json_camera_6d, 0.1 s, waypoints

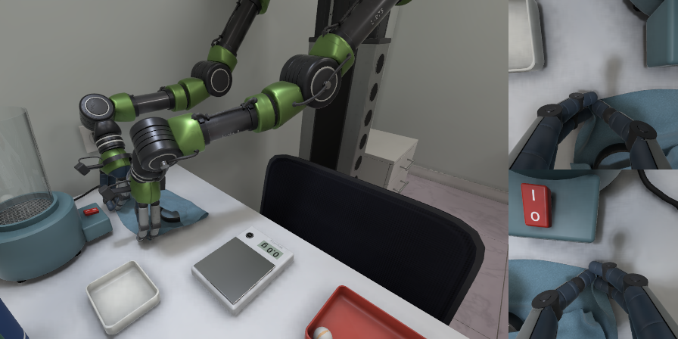R -364 91 675, -16 93 34, -83 -31 46, 0, tips 0 -6 146, 12 3 148, -12 7 146. L -248 142 580, -13 94 31, -60 -33 73, 0, tips 0 7 146, 12 -3 147, -12 -8 146. Base. Camera 1181, 0 -88 -47
{"right": {"position": [-0.364, 0.091, 0.675], "rotation": [-0.530, 0.209, -0.822, -0.833, -0.311, 0.458], "gripper": 0.000, "thumb": [0.000, -0.006, 0.146], "index": [0.012, 0.003, 0.148], "middle": [-0.012, 0.007, 0.146]}, "left": {"position": [-0.248, 0.142, 0.580], "rotation": [-0.786, 0.095, -0.610, -0.604, -0.327, 0.727], "gripper": 0.000, "thumb": [0.000, 0.007, 0.146], "index": [0.012, -0.003, 0.147], "middle": [-0.012, -0.008, 0.146]}, "base": [0.000, 0.000, 0.000]}

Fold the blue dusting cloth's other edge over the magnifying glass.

{"right": {"position": [-0.362, 0.092, 0.676], "rotation": [-0.531, 0.221, -0.818, -0.833, -0.317, 0.454], "gripper": 0.001, "thumb": [0.000, 0.001, 0.144], "index": [0.012, -0.003, 0.145], "middle": [-0.012, 0.002, 0.145]}, "left": {"position": [-0.246, 0.143, 0.583], "rotation": [-0.781, 0.102, -0.616, -0.610, -0.335, 0.718], "gripper": 0.000, "thumb": [0.000, 0.002, 0.145], "index": [0.012, -0.001, 0.147], "middle": [-0.012, -0.003, 0.147]}, "base": [0.000, 0.000, 0.000]}
